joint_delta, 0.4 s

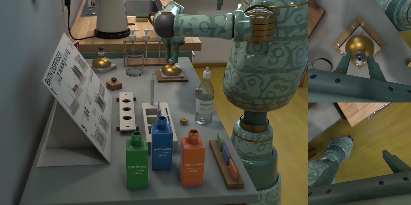R joints 50 126 -28 137 157 -106 57, 215 -410 262, 1 0 -100, 0 -100 0, 110. L joints 91 6 -93 96 -127 106 106, 386 -46 87, 0 0 -100, -76 65 0, 41. Torso joints 408. Base. Camera 106 1564 651, 20 -88 -43, -97 -22 1

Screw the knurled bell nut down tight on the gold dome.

L486499514497477520647461 B500500500
